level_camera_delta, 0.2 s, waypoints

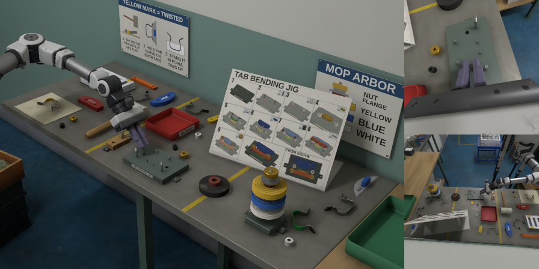R -179 950 1516, 52 71 -48, -68 0 -74, 9. Base. Camera 1816, 1 52 86, 100 -2 0

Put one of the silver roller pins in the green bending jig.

R500510500500499500491
